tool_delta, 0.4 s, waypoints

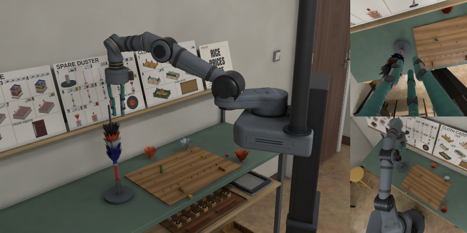R -268 499 1438, -2 100 -2, 33 3 94, 32. Base. Camera 888, -1 35 94, 100 4 0

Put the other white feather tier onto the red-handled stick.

R460582537499501500553 B500500500
